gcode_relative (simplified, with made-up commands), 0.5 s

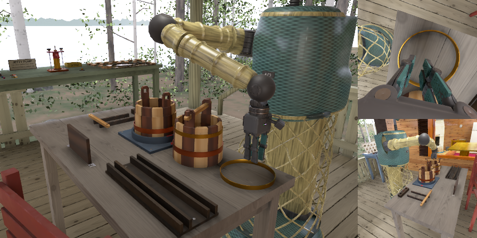R 548 191 846, 0 0 -100, 100 -4 0, 22. Base. Camera 1326 687 1271, -63 -71 -32, -75 66 1

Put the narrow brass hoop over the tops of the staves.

G91 G1 X-48.3 Y4.4 Z-17.5 A0.0 B0.0 C0.0 S22.0
